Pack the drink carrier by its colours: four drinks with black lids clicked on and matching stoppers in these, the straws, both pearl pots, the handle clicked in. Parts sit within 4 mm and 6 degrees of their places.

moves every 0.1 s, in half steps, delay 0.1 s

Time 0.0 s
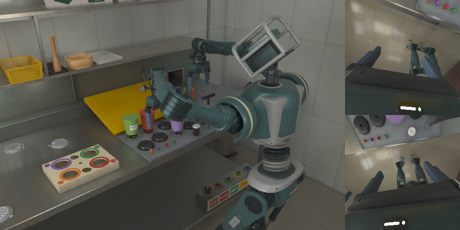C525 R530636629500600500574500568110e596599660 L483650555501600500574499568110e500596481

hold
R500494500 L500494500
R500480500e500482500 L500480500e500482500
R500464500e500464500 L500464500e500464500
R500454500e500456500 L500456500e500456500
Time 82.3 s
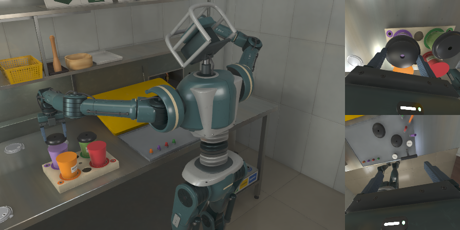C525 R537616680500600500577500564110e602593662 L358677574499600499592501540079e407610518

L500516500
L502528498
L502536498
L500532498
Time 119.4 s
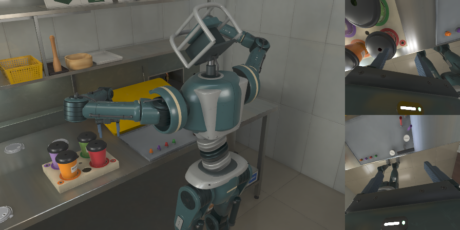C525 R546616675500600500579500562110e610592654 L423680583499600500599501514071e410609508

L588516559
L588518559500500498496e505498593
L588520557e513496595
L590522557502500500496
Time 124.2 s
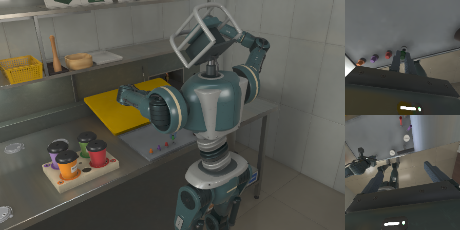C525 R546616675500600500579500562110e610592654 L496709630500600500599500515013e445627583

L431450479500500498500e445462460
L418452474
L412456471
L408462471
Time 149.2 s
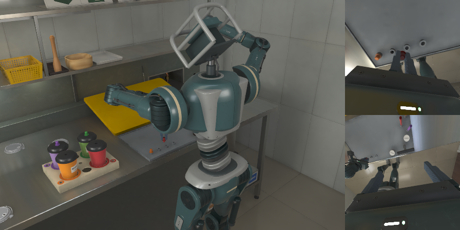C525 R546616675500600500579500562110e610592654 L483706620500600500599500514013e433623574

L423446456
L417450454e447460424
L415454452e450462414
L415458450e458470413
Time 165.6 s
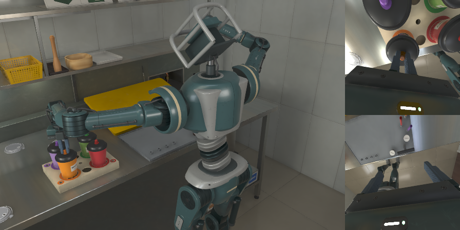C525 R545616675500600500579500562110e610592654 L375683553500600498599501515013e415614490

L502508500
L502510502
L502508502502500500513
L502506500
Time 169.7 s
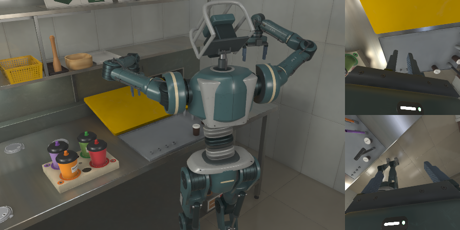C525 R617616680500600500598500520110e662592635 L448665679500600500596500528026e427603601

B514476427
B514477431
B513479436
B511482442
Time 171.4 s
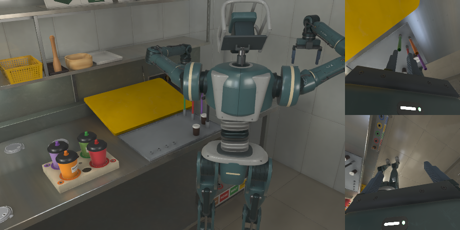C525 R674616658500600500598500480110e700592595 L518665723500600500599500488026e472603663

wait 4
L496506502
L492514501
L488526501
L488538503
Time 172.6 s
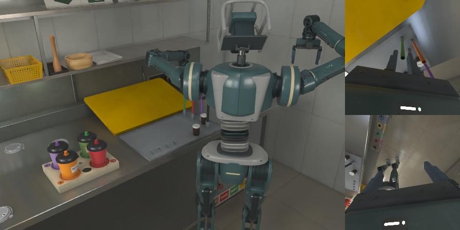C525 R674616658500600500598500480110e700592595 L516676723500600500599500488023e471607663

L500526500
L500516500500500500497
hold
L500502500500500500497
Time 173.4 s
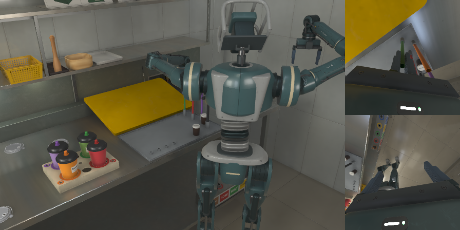C525 R674616658500600500598500480110e700592595 L516683723500600500599500488011e472610664

L500490500
L500478500e500486498
L500460500e498480496
L502446498e498474494
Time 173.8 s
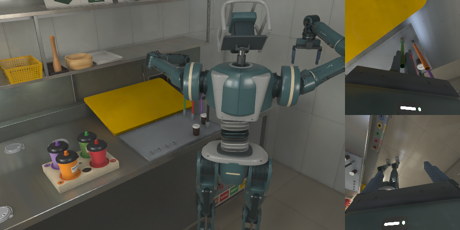C525 R674616658500600500598500480110e700592595 L516680723500600500599500488011e472609664

L500440498e498474494
L496440498
L484436495
L471430492500498500500
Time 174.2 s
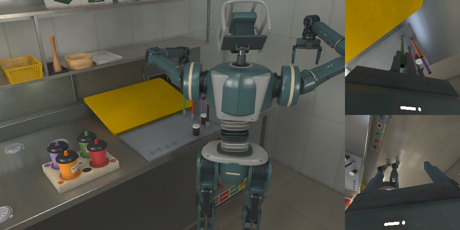C525 R674616658500600500598500480110e700592595 L515667723500600500599500488011e471603662

L457424489500496502500
L449422486500496502500
L451434486
L459450489498498500500
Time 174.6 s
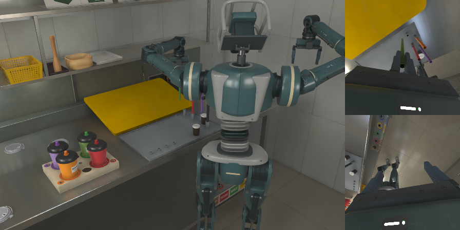C525 R674616658500600500598500480110e700592595 L507651721500600500600500491011e466599657

L471468492
L480482495500498502500e493488487
L490494497e497490492
Le500500500
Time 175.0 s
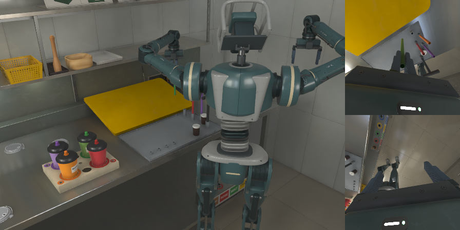C525 R674616658500600500598500480110e701592595 L500643719499600499600501492011e463597653

hold
hold
B500500501
B497503507
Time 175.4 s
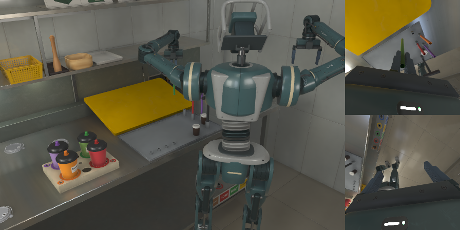C525 R674616658500600500598500480110e700592595 L499642719499600499600501492011e463597653

B493509518
B487514532
B482519544
B477524554
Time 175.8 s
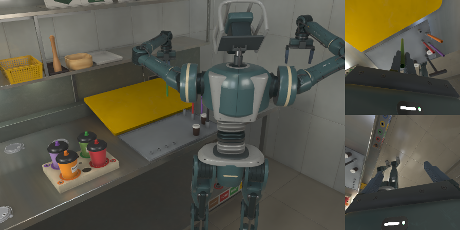C525 R663616663500600500599500487110e695592600 L485643710499600499600501500011e456597645

B474528562
B472530569
B471530572
B470531573
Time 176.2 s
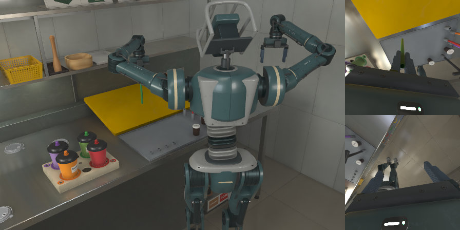C525 R630616669500600500600500507110e675592614 L445643681499600499598501519011e431597613

B470531572
B471529568
B474526562
B478523554
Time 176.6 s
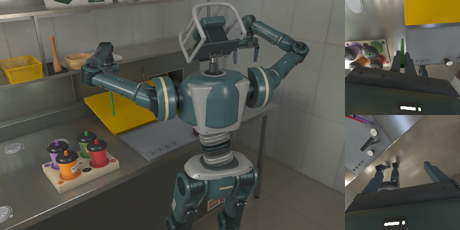C525 R593616669500600500596500528110e649592625 L410643640499600499592501540011e411597571

B482519544
B487514532
B493509519
B498503507
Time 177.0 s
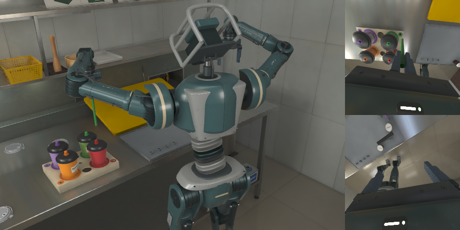C525 R573616665500600500592500540110e632592629 L395643614500600499586501551011e404597542

hold
hold
hold
hold
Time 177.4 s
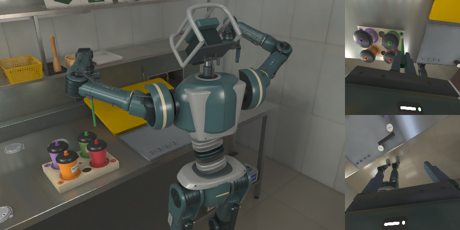C525 R573616666500600500591500540110e630592630 L395642614499600499586501551011e403597540

hold
hold
hold
hold
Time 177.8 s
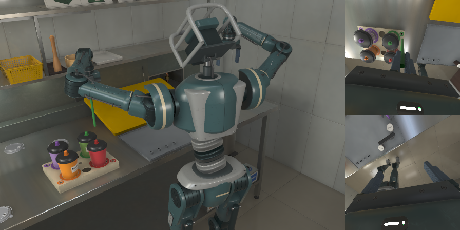C525 R572616666500600500591500541110e630592630 L395642614499600499586501552011e403597539

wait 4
L496508500
L492520501
L492540501
L494558500502500502500
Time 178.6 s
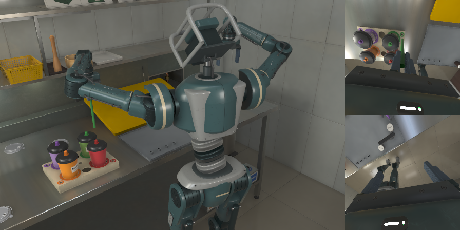C525 R572616665500600500591500541110e630592630 L394646614499600499586501552011e403598539

L498572500
L500580500500500500500
L498576500
L498566498e498512500
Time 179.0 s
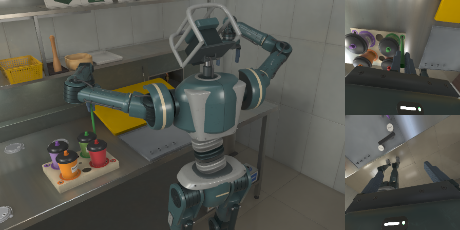C525 R572616665500600500591500541110e630592630 L393662614499600499586501551011e402604539

L500546498e498508500
L500524500e498510502
L500512500e500504500
hold
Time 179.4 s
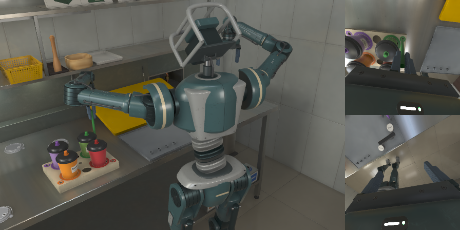C525 R572616665500600500591500541110e630592630 L393671613499600499586501551011e401607539

hold
hold
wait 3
L500504500
L502510500
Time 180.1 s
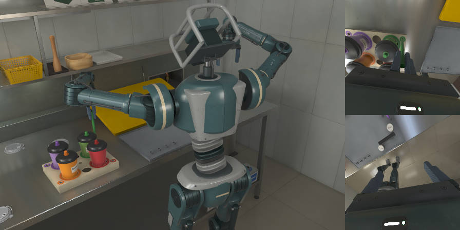C525 R572616666500600500591500541110e630593630 L393671613499600499586501551011e401607539

L502514500
L500516500
L500516500
L500514500
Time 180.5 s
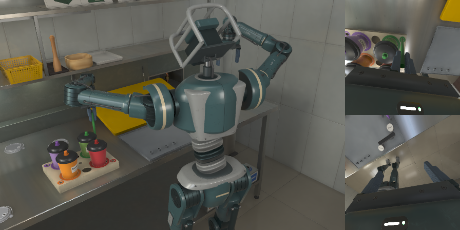C525 R572616666500600500591500541110e630593630 L393674613499600499586501551011e401608539

L500508500
hold
hold
L500508500
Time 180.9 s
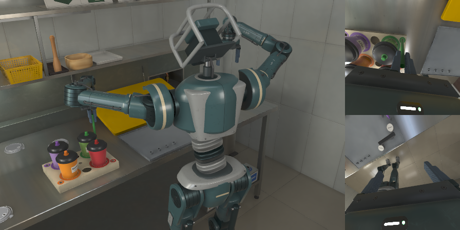C525 R572616666500600500591500541110e630593630 L393676613499600499586501551011e401608539

L500516500
L500526500
L500532500
L500528500
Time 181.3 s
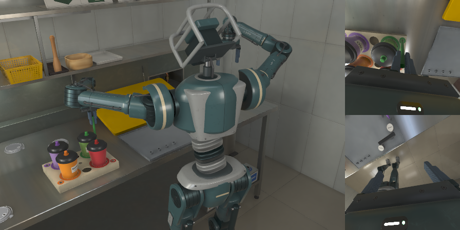C525 R572616666500600500591500541110e630593630 L393679613499600499586501551011e401609540

L498518500
L498508500
L500504498500500500527
hold
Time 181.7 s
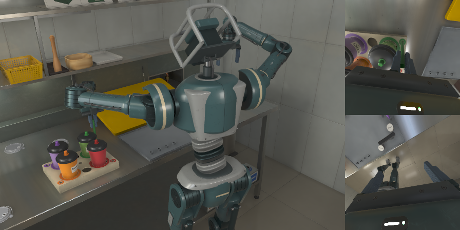C525 R572616665500600500591500541110e630592630 L393683613499600499586501551011e401611540

hold
hold
hold
hold
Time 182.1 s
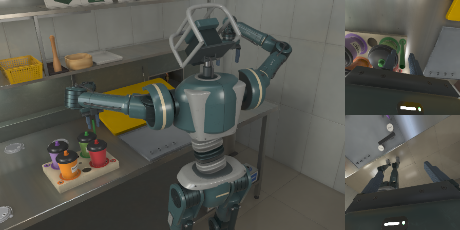C525 R572616666500600500591500541110e630593630 L393684613499600499586501551038e401611540

L500498500
L500492500
L500482500
L500466500
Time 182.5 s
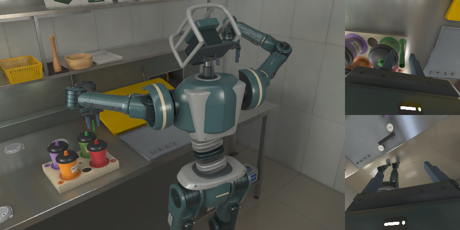C525 R572616666500600500591500541110e630593630 L393683613499600499586501551038e401611540

L500450500
L500436500e502474496
L502432500
L506438504
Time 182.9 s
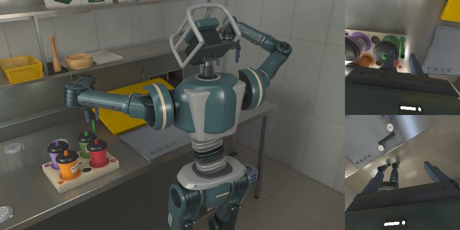C525 R572616666500600500591500541110e630592630 L393672613499600499586501551038e401607538

L511448511
L524462524500504500500
L537474539500506500497
L552492552500508500500
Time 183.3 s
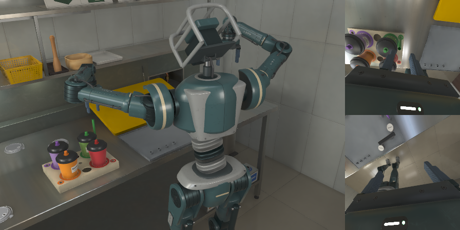C525 R572616665500600500591500541110e630592630 L396661616499600500586501550038e402603540

L564508563500508498497e518490561
L565516565500508498500e521492564
L560520559500508500497e522500560
L552520550500508500500e520504550
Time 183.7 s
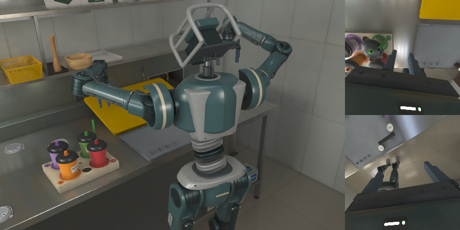C525 R572616666500600500591500541110e630592630 L409661629500600499589501545032e406601553

L541516541502506498497e517502539
L526510528502504498500
L515504515
L508502507
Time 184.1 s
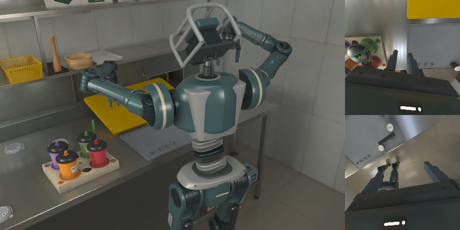C525 R572616666500600500591500541110e630592630 L419665638500600500591500541026e410602563

hold
hold
hold
B501499494
B502497484
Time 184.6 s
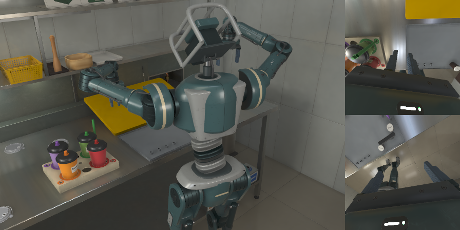C525 R572616666500600500591500541110e630592630 L420665639500600500591500541026e410602564

B503495472
B505494462
B506493452
B506491443
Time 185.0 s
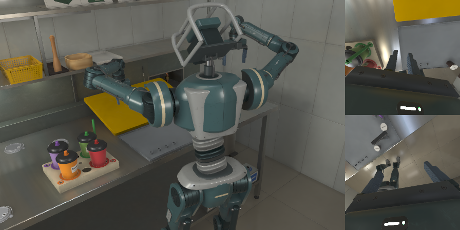C525 R583616664500600500594500533110e638592624 L429665650500600500594500533026e414602575

B507490436
B508489430
B508488426
B508487424
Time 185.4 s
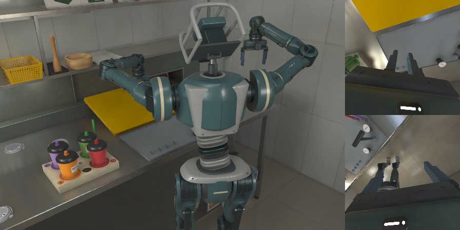C525 R609616657500600500599500514110e655592607 L455665672500600500599500514026e426602603

B509487424
B509488425
B508489427
B507489432
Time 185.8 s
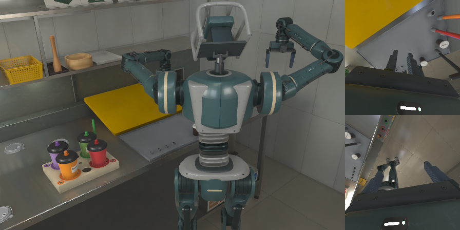C525 R639616642500600500600500491110e672592582 L492665693500600500600500491026e447602632

B507490438
B506491445
B505493455
B504494465
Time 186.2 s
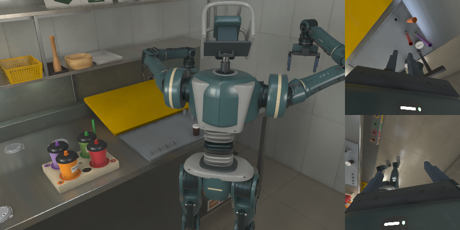C525 R660616624500600500596500472110e680592559 L526665703500600500596500472026e470602652

B503496476
B502498486
hold
hold
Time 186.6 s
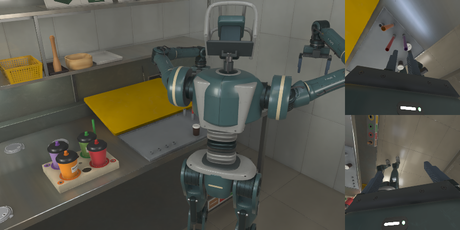C525 R667616616500600500593500464110e683592549 L540665705500600500593500464026e481602659

hold
hold
hold
hold
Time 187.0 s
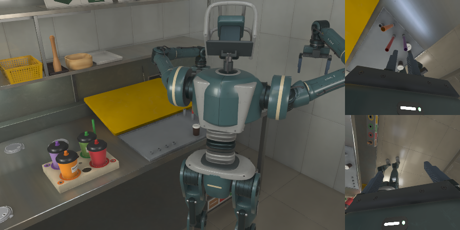C525 R667616616500600500593500464110e682592550 L540665705500600500593500464026e480602659

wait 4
L502506500
L506514502
L512528505
L514540505
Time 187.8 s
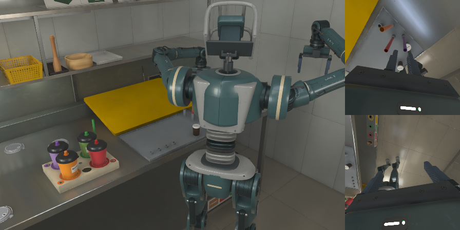C525 R667616616500600500593500464110e683592550 L541666705500600500593500464026e481603659

L508548503
L502552500500500500497
L500546500
L500536500500500500497
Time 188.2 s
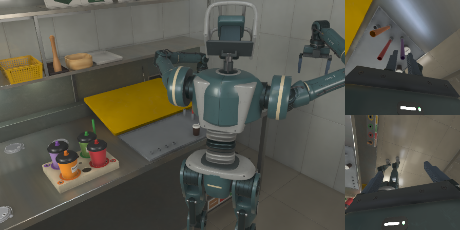C525 R667616616500600500593500464110e683592550 L543677706500600500593500464023e483607661

L500526500
L500516500502500500497
L500506500
L500502500500500500497
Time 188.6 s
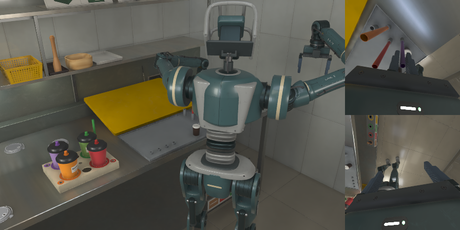C525 R667616616500600500593500464110e683592550 L543683706500600500593500464017e484610661

hold
L500500500500500500497
hold
L500498500500500500497
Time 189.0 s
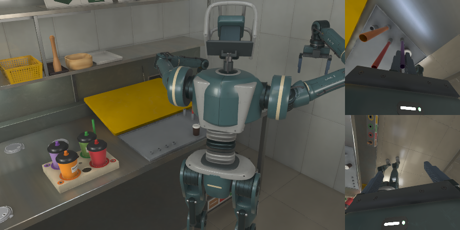C525 R667616616500600500593500464110e683592550 L543683706500600500593500464012e484610661

L500490500e504488500
L500480500
L500462500
L500444500
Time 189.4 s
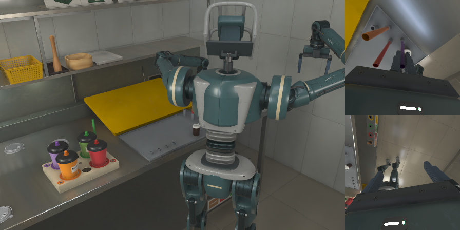C525 R667616616500600500593500464110e682592550 L543681706500600500593500464011e484609661

L500424500
L500410498
L500400498e501454490
L498398500
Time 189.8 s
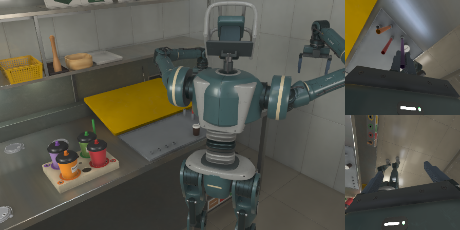C525 R667616616500600500593500464110e682592550 L543665706500600500593500464011e483603660

L494396502
L488398501498502500500
L478404502500504500500
L466412506500504500500e495464486
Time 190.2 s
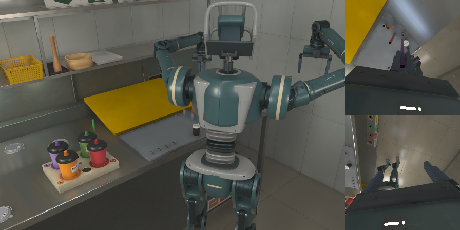C525 R667616616500600500593500464110e683592550 L541642706500600500593500463011e483594657

L449432510500506500500e485472485
L435460511500508500500e471488486
L419490514500510502500
L408510517500512502500
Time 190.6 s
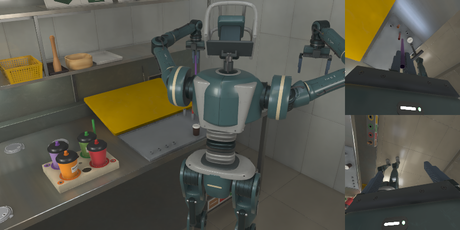C525 R667616616500600500593500464110e683592549 L531627708500600500591500459011e480588654

L404528519500512502500
L406540519500512502500
L410546518500510500500e453524485
L417546516500510500500
